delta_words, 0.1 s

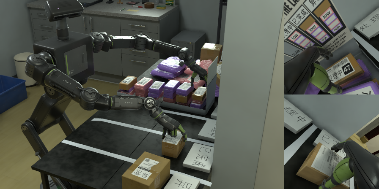R 147 1001 1491, 15 99 -7, 89 -16 -42, 96, tips 15 -13 123, 23 103 125, 7 105 125, -10 40 60, -22 40 55. L 344 931 1962, 6 100 -2, -90 7 43, 87, tips 13 6 124, 24 -96 125, 6 -97 125, -10 -40 66, -21 -39 60. Base. Camera 1073, -1 45 89, 100 2 0

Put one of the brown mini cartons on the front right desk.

R up 25 away 1 tipaway 0t500502501i500501500m499499501r500500502l501499504 L left 1 down 10 near 1 tipright 1 close 16t505491502i500500500m500500500r500500500l501500500 B500500500
